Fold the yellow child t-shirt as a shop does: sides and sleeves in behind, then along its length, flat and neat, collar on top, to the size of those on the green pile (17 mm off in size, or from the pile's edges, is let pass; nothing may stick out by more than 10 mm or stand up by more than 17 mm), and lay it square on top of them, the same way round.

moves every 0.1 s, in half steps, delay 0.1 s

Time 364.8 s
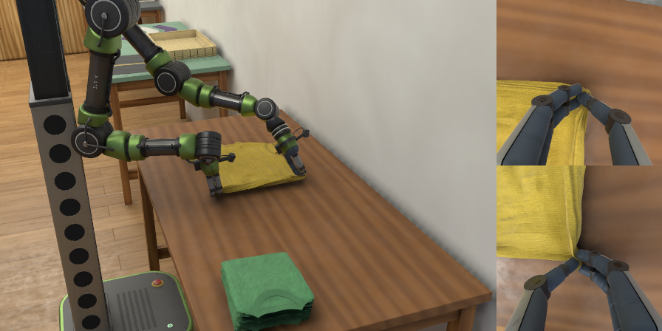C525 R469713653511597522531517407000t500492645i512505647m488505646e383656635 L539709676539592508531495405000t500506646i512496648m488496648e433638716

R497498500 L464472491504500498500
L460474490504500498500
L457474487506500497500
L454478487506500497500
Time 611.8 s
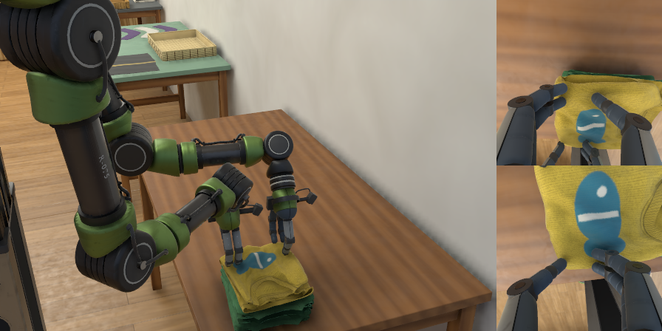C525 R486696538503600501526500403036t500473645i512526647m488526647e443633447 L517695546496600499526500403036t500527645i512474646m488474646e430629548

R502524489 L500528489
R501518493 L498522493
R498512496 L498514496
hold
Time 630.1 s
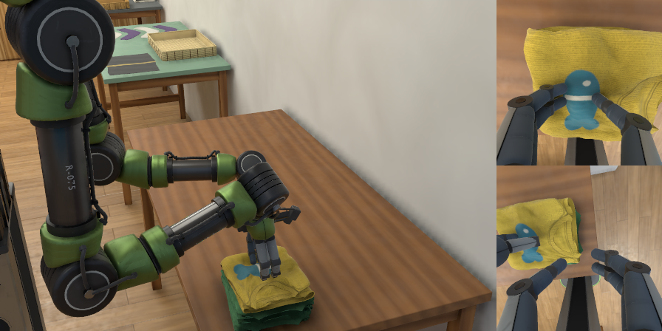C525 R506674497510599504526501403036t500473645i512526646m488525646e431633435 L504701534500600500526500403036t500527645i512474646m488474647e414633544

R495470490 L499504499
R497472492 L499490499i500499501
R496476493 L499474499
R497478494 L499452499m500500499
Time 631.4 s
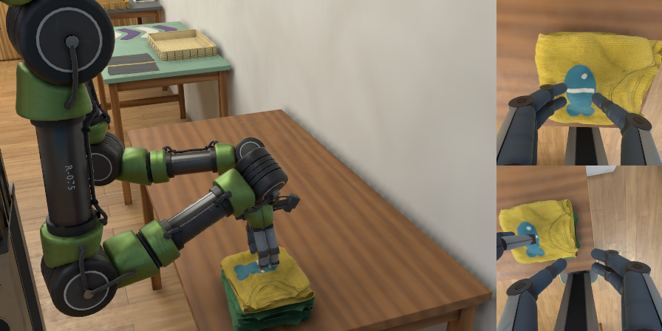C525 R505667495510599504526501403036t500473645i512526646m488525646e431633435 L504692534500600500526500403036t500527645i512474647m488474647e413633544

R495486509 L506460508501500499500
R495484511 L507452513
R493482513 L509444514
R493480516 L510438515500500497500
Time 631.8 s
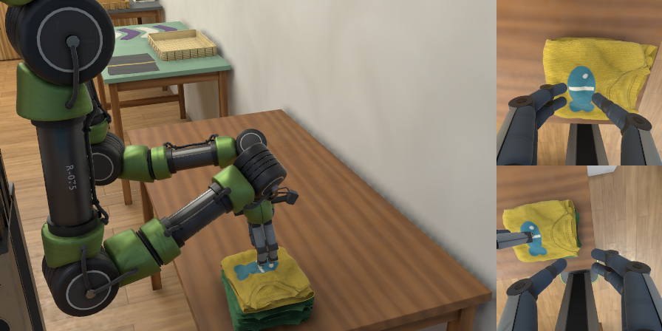C525 R504664496510599504526501403036t500473645i512526646m488525646e432633435 L505685535500600501526501403036t500527645i512474647m488474647e414633544

R492478517 L512432517
R492478517 L512430517
R492478517 L512428517501500499500
R492478517 L512428517
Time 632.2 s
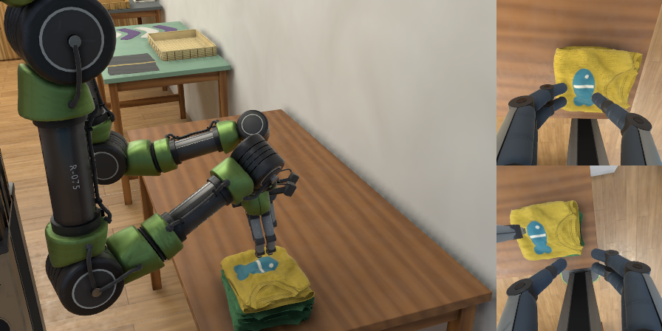C525 R504661499510599504526501403036t500473645i512526646m488525646e433633436 L507676538502600501526500403036t500527645i512474647m488474647e416632545

R492478517 L512428517501500499500
R492478517 L512432517
R493480516 L510436515
R493482516 L509442514501500499500
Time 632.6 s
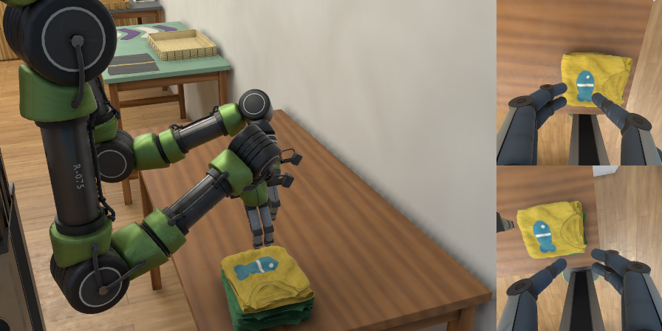C525 R503658502510599504526501403036t500473645i512526646m488525646e435633437 L509664541502600501526501403036t500527645i512474647m488474647e420632546

R495484511 L507448510
R493486510 L506458508
R495490506 L503470506
hold
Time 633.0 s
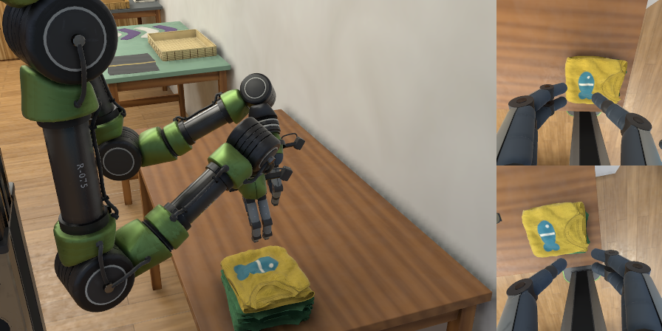C525 R502656504510599504526501404036t500473645i512526646m488525646e437633438 L511656543503600502526501403036t500527645i512474647m488474647e425631547

hold
hold
hold
hold
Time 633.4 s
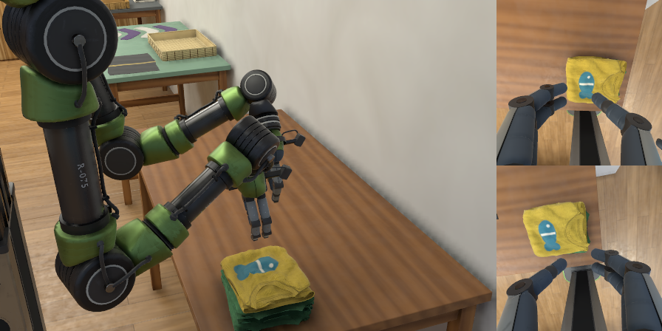C525 R502655504510599504526501403036t500473645i512526646m488525646e437633438 L511655543503600502526501403036t500527645i512474647m488474647e425631547

hold
hold
hold
hold
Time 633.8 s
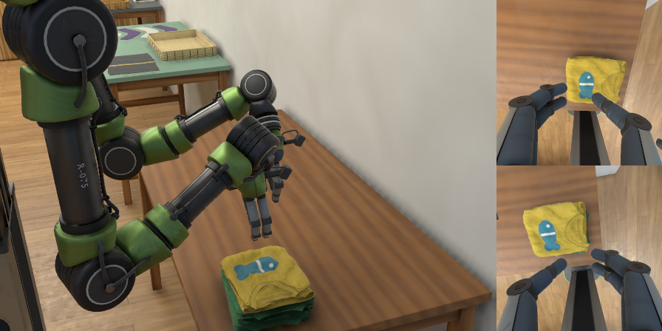C525 R502655504510599504526501403036t500473645i512526646m488525646e437633438 L511655543503600502526501403036t500527645i512474647m488474647e425631547

hold
hold
hold
hold
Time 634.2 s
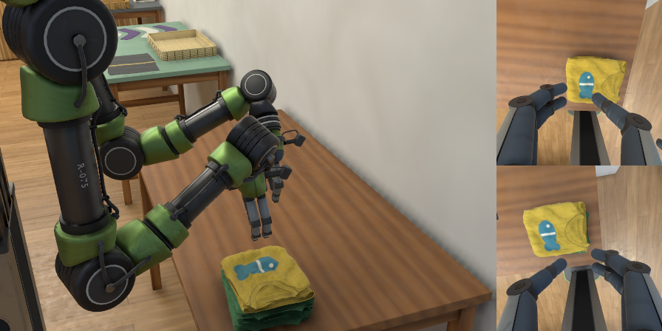C525 R502655504510599504526501403036t500473645i512526646m488525646e437633438 L511655543503600502526501403036t500527645i512474647m488474647e425631547

done
